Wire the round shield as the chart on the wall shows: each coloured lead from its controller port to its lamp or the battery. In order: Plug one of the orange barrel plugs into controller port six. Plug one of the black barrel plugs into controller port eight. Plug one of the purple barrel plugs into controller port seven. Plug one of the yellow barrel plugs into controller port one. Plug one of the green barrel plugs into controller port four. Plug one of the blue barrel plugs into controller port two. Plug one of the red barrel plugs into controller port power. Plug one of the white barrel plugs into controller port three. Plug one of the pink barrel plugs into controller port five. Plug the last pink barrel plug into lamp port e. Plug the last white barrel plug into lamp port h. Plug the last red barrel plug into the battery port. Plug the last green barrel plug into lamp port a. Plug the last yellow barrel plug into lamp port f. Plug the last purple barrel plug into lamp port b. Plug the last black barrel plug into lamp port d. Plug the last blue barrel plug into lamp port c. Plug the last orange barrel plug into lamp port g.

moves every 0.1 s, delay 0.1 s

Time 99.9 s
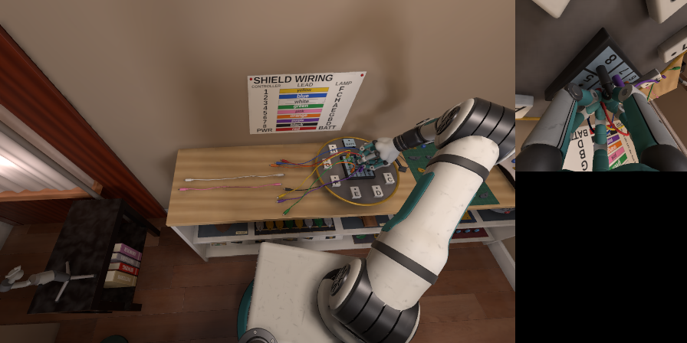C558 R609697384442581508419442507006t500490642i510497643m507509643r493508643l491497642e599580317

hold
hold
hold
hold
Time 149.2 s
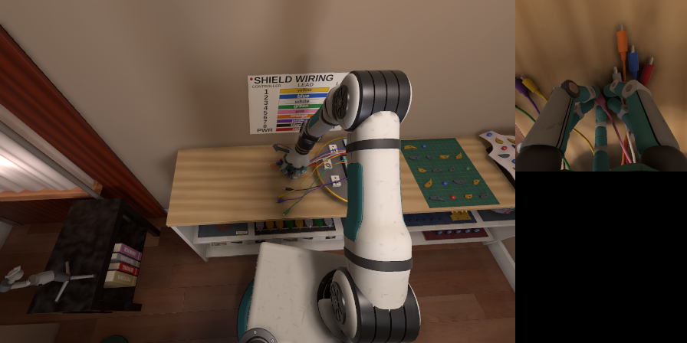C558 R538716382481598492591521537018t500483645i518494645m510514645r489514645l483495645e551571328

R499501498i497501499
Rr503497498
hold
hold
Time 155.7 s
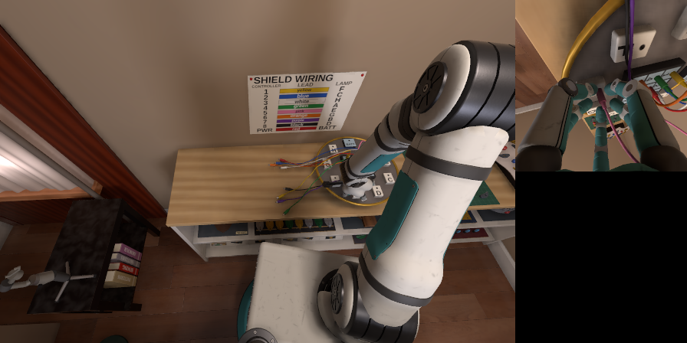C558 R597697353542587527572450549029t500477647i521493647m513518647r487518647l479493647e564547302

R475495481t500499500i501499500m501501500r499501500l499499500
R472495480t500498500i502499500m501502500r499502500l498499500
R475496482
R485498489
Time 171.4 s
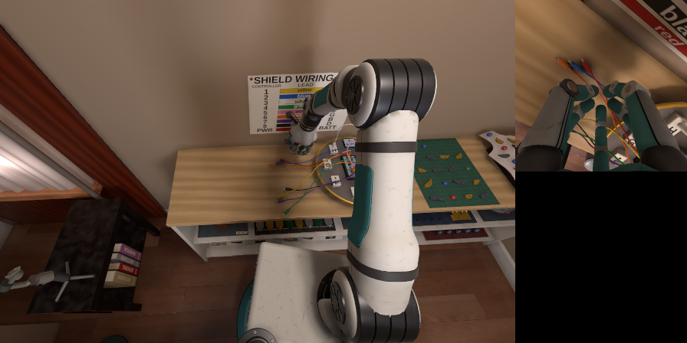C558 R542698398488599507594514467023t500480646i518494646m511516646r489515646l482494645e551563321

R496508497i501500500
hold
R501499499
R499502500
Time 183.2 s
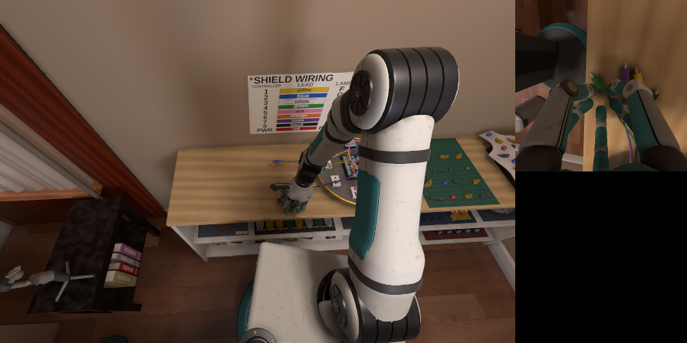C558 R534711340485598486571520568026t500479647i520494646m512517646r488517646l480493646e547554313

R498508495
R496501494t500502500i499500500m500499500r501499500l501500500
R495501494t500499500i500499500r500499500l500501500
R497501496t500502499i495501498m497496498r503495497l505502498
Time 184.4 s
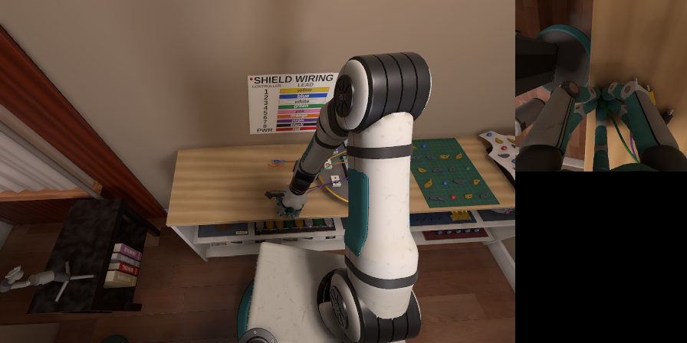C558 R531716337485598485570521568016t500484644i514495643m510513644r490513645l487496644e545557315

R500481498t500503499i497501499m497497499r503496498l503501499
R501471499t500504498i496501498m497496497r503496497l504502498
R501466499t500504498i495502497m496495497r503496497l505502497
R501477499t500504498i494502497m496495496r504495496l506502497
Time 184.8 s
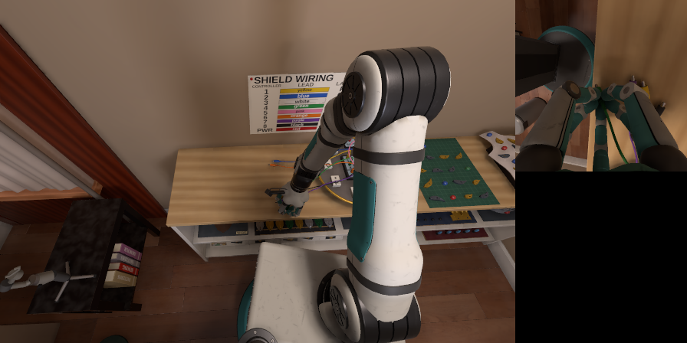C558 R531708336485598486570521568011t500486644i513496643m508511643r493510643l489496643e545551309

Ri493502497m496494497r504494497l506502497
Rt500505498i493503496m495494496r505494496l507502496
Ri492503495m495493495r505493495l508503495
Rt500506497i491504494m494493495r506493495l509503494
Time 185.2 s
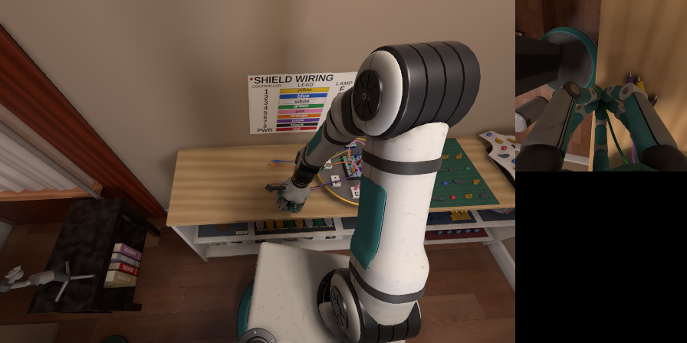C558 R531702336485598485570521568008t500487643i512496643m507509643r493509643l489496643e546548305

Rt500507496i490504493m494492494r507492494l511503493
Ri489504493m493491494r507491494l512504493
R504495501501497500500t500508495i488504492m493490493r508490492l512504492
R518480508503486502500t500509495i487505491m492489492l513504491
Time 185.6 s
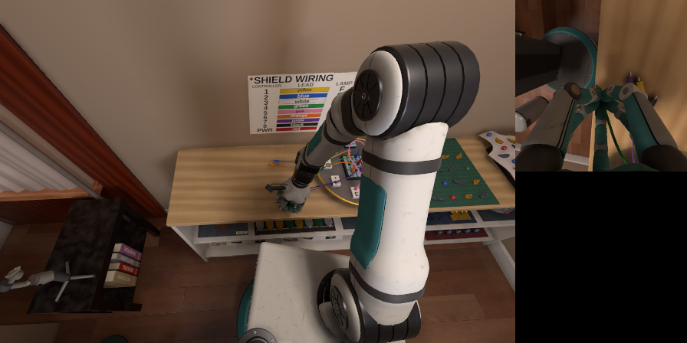C558 R531702336485598485570521568007t500488643i511496643m507509643r493508643l490497643e546548305

R532464516506475504500t500509494i486505490m491489491r509489490l514504490
R539457519508470504500t500510494i485506490m491488490r509488490l515505489
R539457519508469503500t500511493i484506488m490487489r510488489l516505488
R538458519507469502500i483506488r510487489l517505488
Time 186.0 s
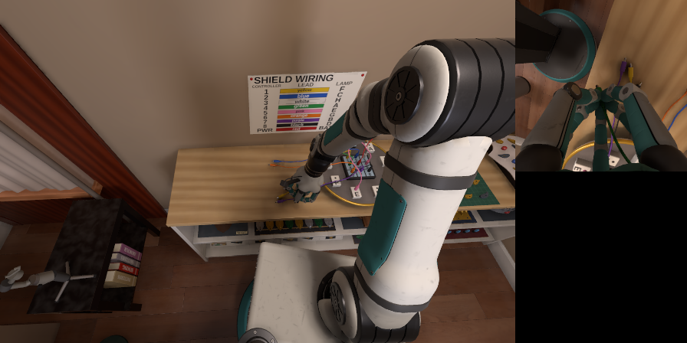C558 R542690342484598489545517588006t500488643i511496642m507509643r494508642l490497642e552542295

R538459520507469502500t500512492i482507487m489486488r511486488l518505487
R541461521508468502500i481507486m488485487r512485487l519505486
R543464522508468502500t500513491m488485486r512485486l520506485
R547471524507468501500t500514491i480507485m487484485r513484485l521506484
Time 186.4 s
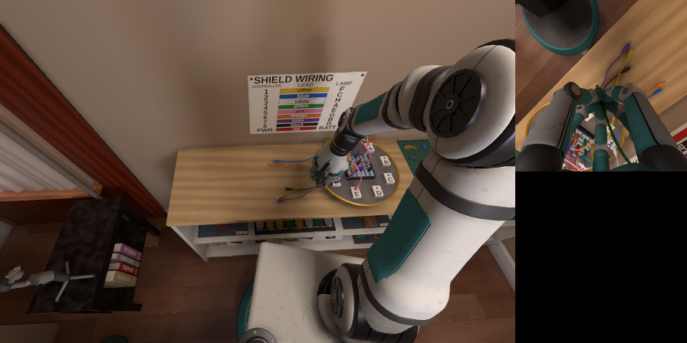C558 R559672352485599493499507600006t500488643i511496642m506509642r494508642l490497642e558538285

R549478526507469500500t500514490i479508483m487483484r513483484l522506483
R550482526508469500500t500516490i477508483m486481483r514481483l522507483
R551482526508469500500t500516489i477508482m485480482r515481482l523508482
R551482526508469500500t500517489i476508481m485480481r515480481l524508481
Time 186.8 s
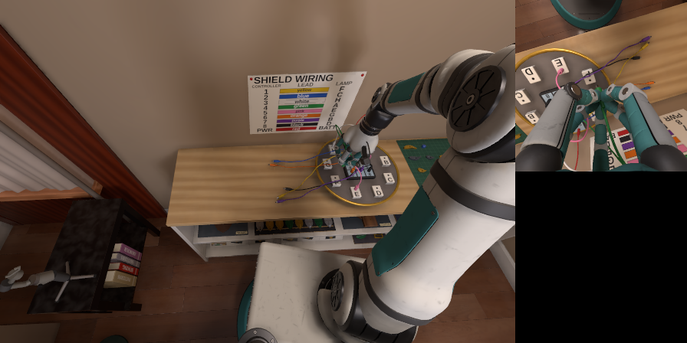C558 R579662363485599497454496589005t500489643i510496642m506508642r494507642l490497642e563539287

R551482526507469499500t500518488i475509480m485479480r516479480l525508480
R550482526507469499500
R549483527508470499500
R544487534507476500500
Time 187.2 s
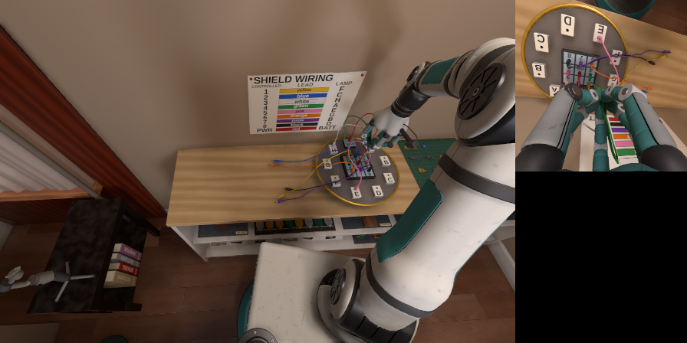C558 R601654375486599501419488557005t500489643i510496642m506508642r494507642l490497642e571543293

R539492541505483501500
R533497547504490503500
R529500548504495504500
R525507547505496504500
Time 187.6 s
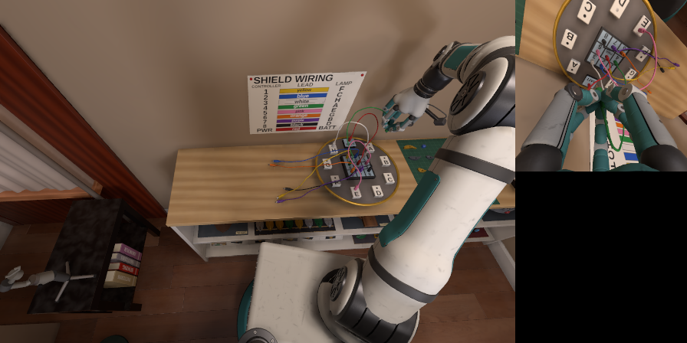C558 R618650393482598504407482532005t500489643i510496643m506508642r494507642l490497642e582555306

R523517542506496505500
R515535526505498509500
R507551510503500513500
R502557501503501513500
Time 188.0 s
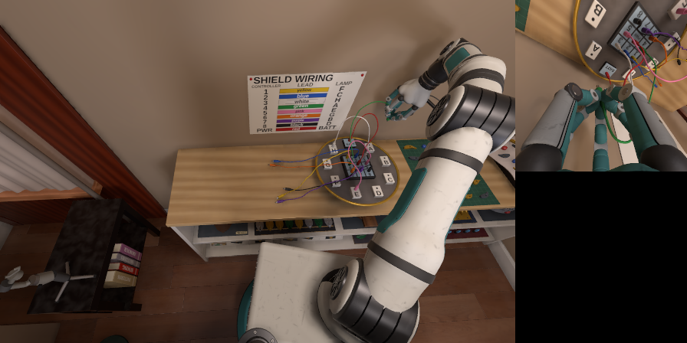C558 R627659409473596509408471525005t500489643i510496643m506508642r494507642l490497642e593576319

R501555498503501511500
R499550498503500508500
R499544499502500505500
R500526499
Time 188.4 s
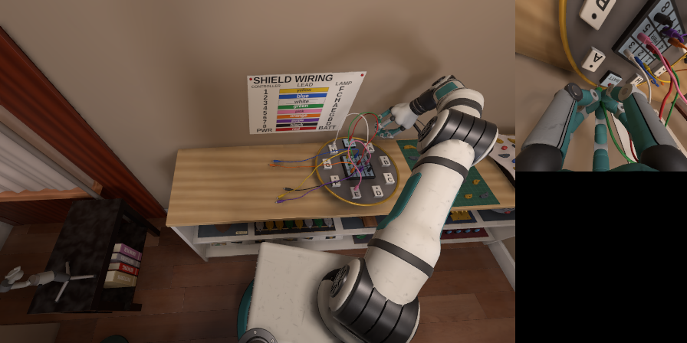C558 R628683410457590512414455524005t500489643i510496643m506508642r494507642l490497642e600593323

R500508499
hold
hold
R499499499
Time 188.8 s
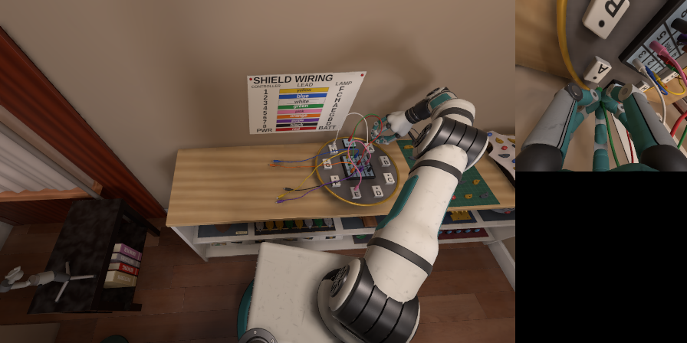C558 R628690410455589513415454524005t500489643i510496643m506508642r494507642l490497642e601597324

hold
R499502499501501499500
R498507499502501497500
R498510499
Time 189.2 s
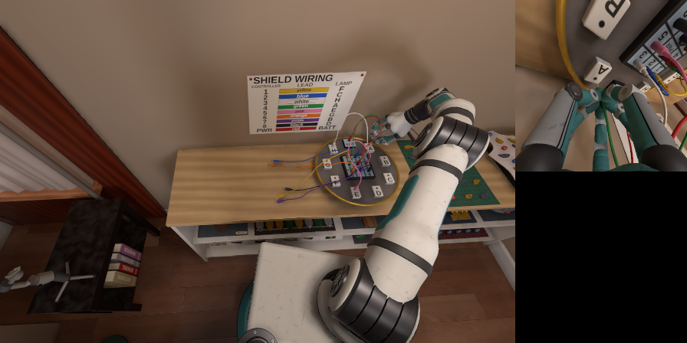C558 R628691410457589514414454524005t500489643i510496643m506508642r494507642l490497642e601597324

R499509499
R499508499
R499507499
R499507499
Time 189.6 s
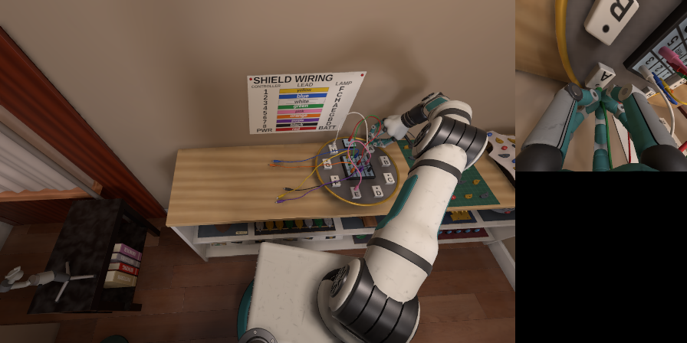C558 R627695410458590514414456524005t500489643i510496642m506508642r494507642l490497642e601597324

R499509499
R498510499
R498509499
R498509499
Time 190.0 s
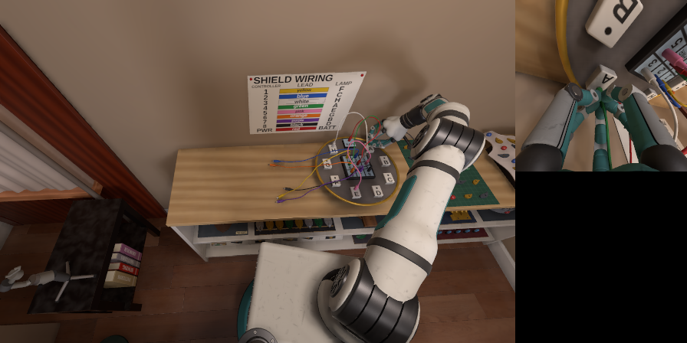C558 R628696411458590515414456524005t500489643i510497642m506509642r494508642l490497642e601599325

hold
R499505499500500499500
hold
hold
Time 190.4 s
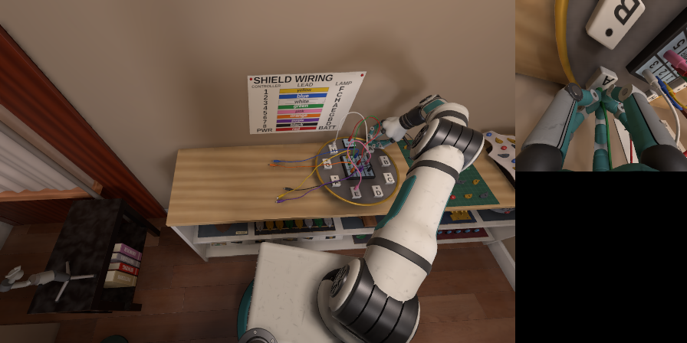C558 R628697411459590515413456524005t500489643i510497642m506509642r494508642l491497642e601599325

R499503499i475508480
R499500499t500512492i482506487m489484487r512485487l518506487
Rt500499499i497501498m498497498r502498498l503501498
Rt500491503i508497503m505507503r495508503l491497503
Rt500490504i510497504m506509504r493510504l489496504
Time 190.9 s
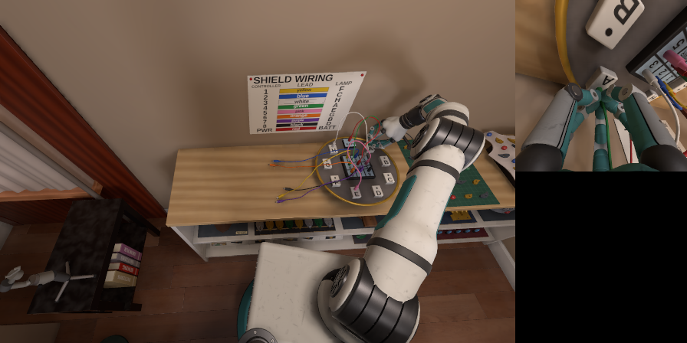C558 R627697410459590515413456524006t500489643i511496643m507509643r494508643l490497643e601598325

Rt500490504i510497504m507510504r493511504l488496504
Rt500496502i506498503m504506503r496506503l494498503
R500498498t500498500i503499501m502502501r499502501l497499501
R504497497t500498500m501501500r499501500l499500500
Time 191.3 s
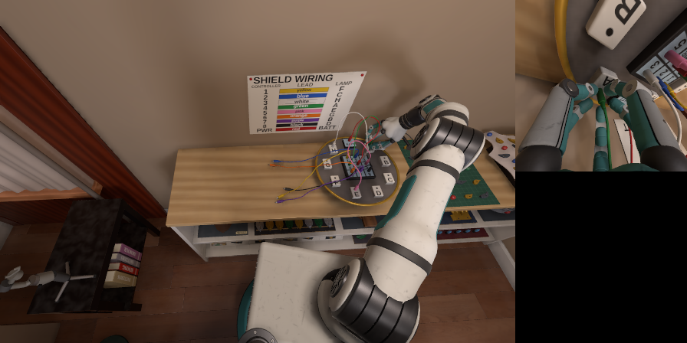C558 R627697410459590515413456524028t500478647i521493647m513518647r487518647l479493647e601598324

R511496496t500499499r500500499
R521495493t500498500i502499500m501502500r499502500l498499500
R530495490t500499500i501500500m500501500r499501500l499500500
R533495489t500498500i502499500m501502500r499502500l498499500
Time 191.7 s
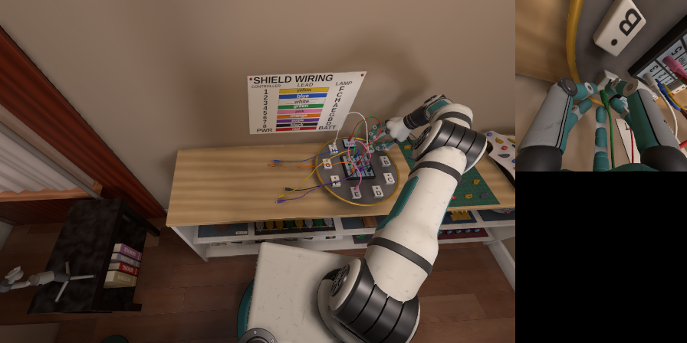C558 R632696409459590515413456524030t500477646i522493647m514519647r486519646l478493647e603600323

R529496490r499501500
R517497494m501501500
hold
hold
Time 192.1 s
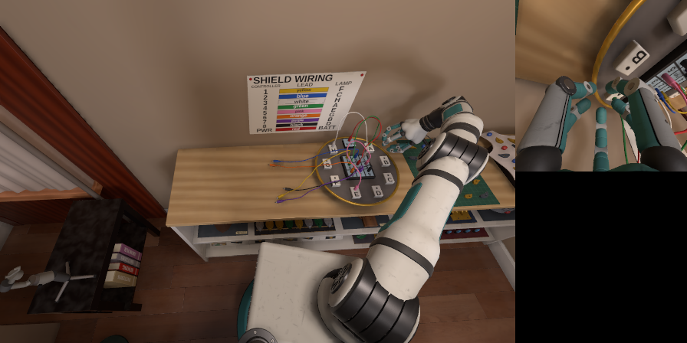C558 R644695405458590515413456524034t500475646i524492647m515521647r485520647l476492647e608607321

hold
R499498499
hold
hold
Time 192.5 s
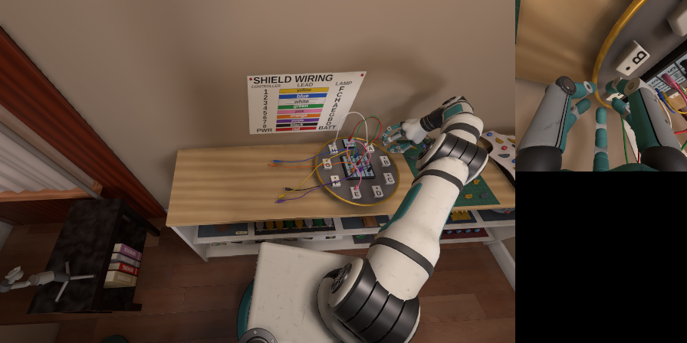C558 R644695405459590515413456524034t500475646i524492647m515521647r485520647l476492647e608607321

R498499499
hold
hold
hold
R499474499501500496500
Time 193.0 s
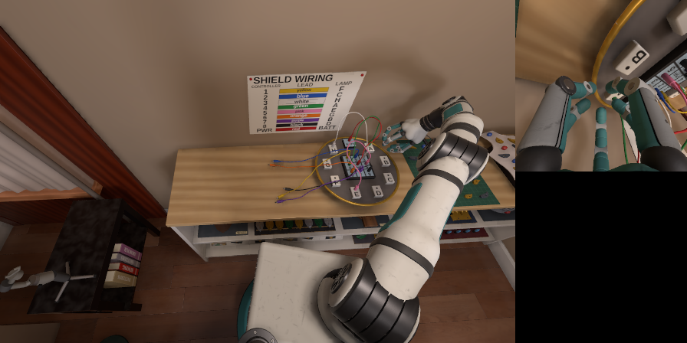C558 R644695405459590515413456524034t500475646i524492647m515521647r485520647l476492647e608607321

R498450499501500492500
R498437499500500490500
R497440498498501491500
R498439499498501491500
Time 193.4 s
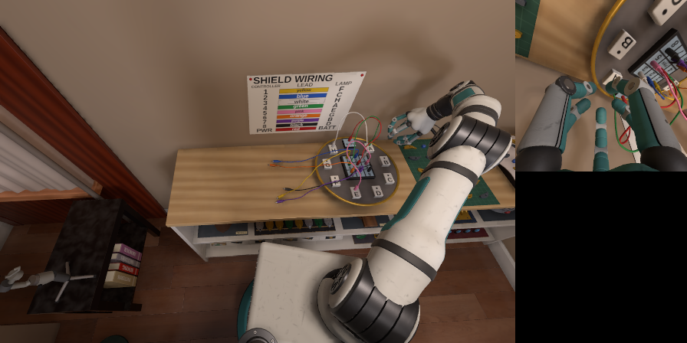C558 R644678405467593515410464524034t500475646i524492647m515521647r485520647l476492647e604590319

R496441498499501491500
R483452493496507494500
R466465486492515498500t500501500i499501500m500499500l501501500
R454482481489521501500
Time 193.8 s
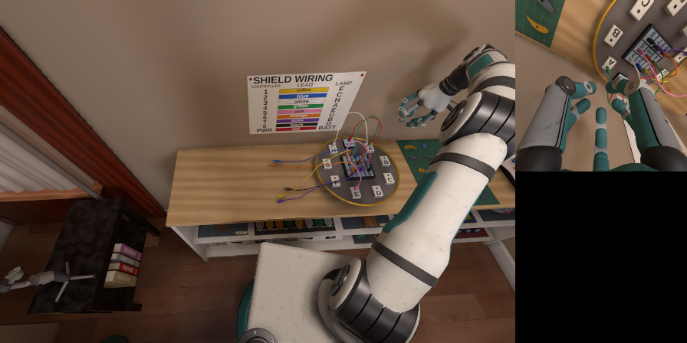C558 R641654404479597514408476530034t500475646i524492647m515521647r485520647l476492647e595573314

R448494478488524503500m499499500r501499500
R445501476489525503500m499499500
R445502476491525502500t500501500i499500500m499499500l501500500
R445501476492525502500t500502499i495501498m498497498r502497498l504501498
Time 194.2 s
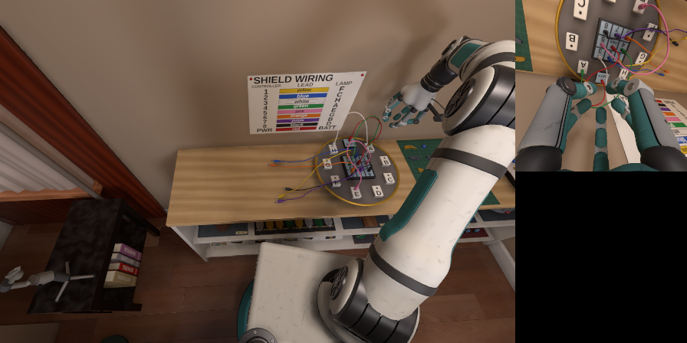C558 R620650395480598505424481563032t500476646i523493647m514520647r486520647l477493647e583558308

R445501476493526501500t500501500i499500500m499499500r501499500l501500500
R445501476493526501500t500502500i496501499m498497499r502497499l503501499
R445500476492525501500t500504498i493502497m496494497r504495497l506502497
R445501476492525501500t500499500i500501500m500501500r500501500l499500500
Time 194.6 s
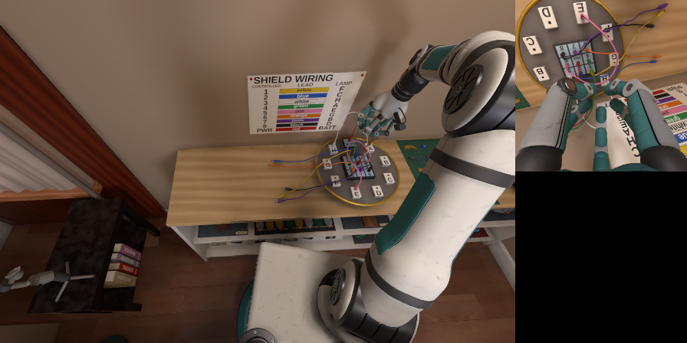C558 R596651385480598502454489588029t500477646i521493646m513518646r487518646l479493646e572546299

R446501476493526500500t500502499i497501498m498497499r502497499l503501499
R446501476493526500500t500498502i504499502m502503502r498503502l497499502
R446502476492526500500t500500501i499500500m500500501r499500500l500500501
R451514478492527500500t500504498i494502497m496495497r503495497l506502497
